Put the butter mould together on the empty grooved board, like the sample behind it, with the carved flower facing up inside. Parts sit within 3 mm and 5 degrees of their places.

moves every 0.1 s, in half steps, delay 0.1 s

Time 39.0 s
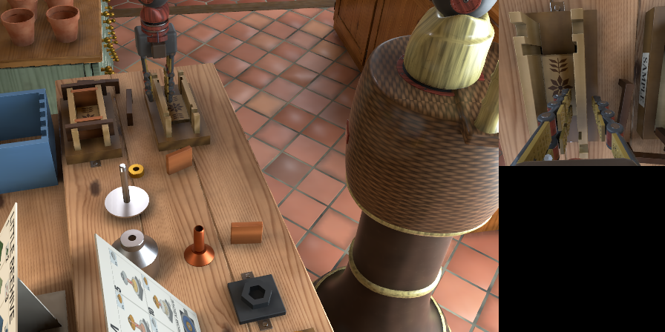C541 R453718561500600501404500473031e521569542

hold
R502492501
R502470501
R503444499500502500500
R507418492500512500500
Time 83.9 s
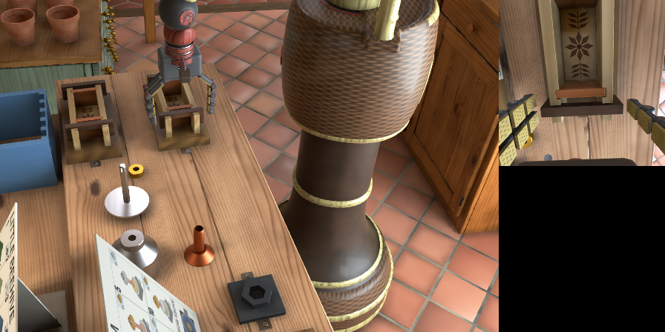C541 R468719539500600501596500527126e509555563

R502444501
R503414502
R505398503
R503400502
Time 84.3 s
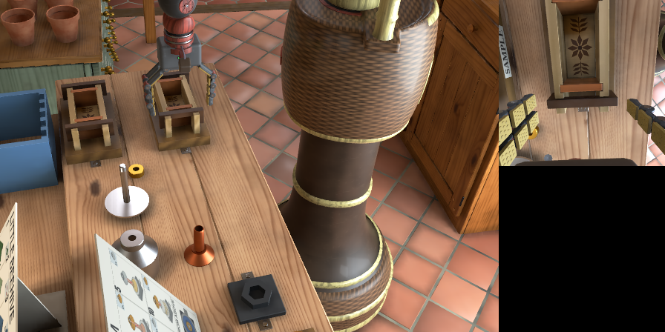C541 R468707539499600501596500527126e517545568

R502420501
R501456503
R499482502
R502498501
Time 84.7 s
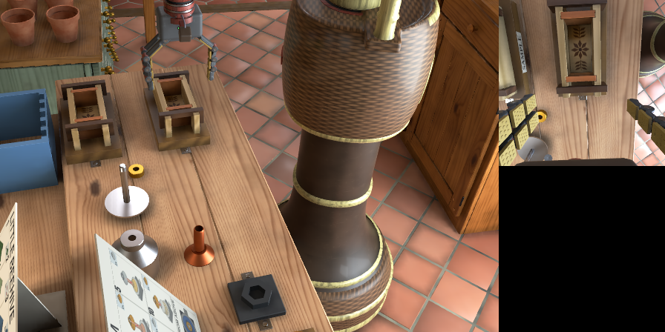C541 R468693539499600500596501527126e522539571

hold
hold
hold
hold
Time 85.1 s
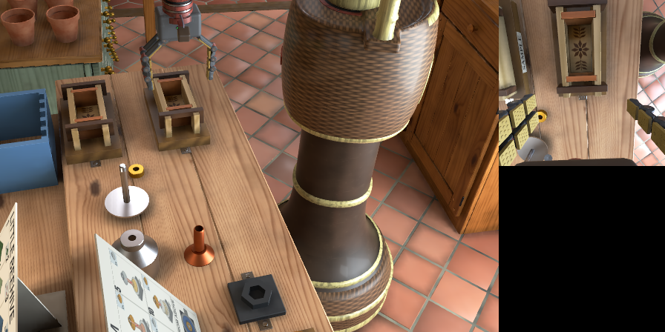C541 R468694539500600501596500527126e521539570

R503496502
hold
hold
hold
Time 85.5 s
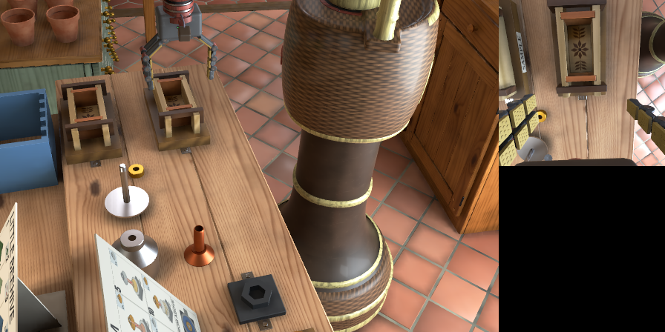C541 R468693539500600501596500527126e522539571

hold
hold
hold
hold
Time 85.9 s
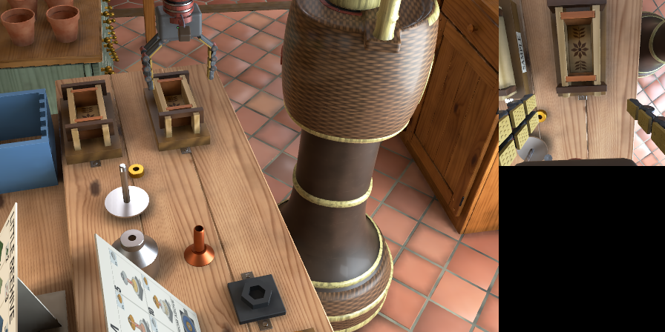C541 R468693539500600501596500527126e522539571

done
